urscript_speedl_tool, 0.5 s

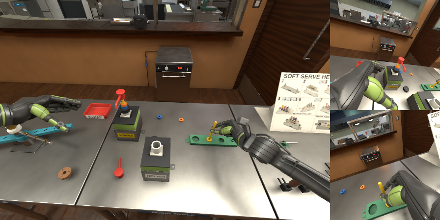R 220 487 400, -65 64 41, 54 0 84, 0, tips 15 38 124, 16 58 125, 7 44 67, -10 40 59, -21 40 54. L -304 321 321, 76 64 11, 15 0 -99, 96, tips 15 12 123, 21 -106 124, 4 -106 125, -13 -107 122, -28 -104 102. Base. Head 11 43. Camera 1436, 0 68 73, 100 0 0

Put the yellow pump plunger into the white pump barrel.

speedl(in_tool([0.095, -0.019, -0.065, 0.08, -0.01, -0.05]), a=5) # right
rq_move(255) # right
set_thumb([0.000, 0.000, 0.000]) # right
set_index([0.000, 0.000, 0.000]) # right
set_middle([0.000, 0.002, -0.002]) # right
set_ring([-0.001, 0.003, -0.001]) # right
set_little([0.000, 0.000, 0.000]) # right
speedl(in_tool([0.000, 0.000, 0.000, 0.00, 0.00, 0.00]), a=5) # left
rq_move(0) # left
set_thumb([0.000, 0.000, 0.000]) # left
set_index([0.000, 0.000, 0.000]) # left
set_middle([0.000, 0.000, 0.000]) # left
set_ring([0.000, 0.000, 0.000]) # left
set_little([0.000, 0.000, 0.000]) # left
set_base([0.000, 0.000, 0.000])
set_head([0.00, 0.00])
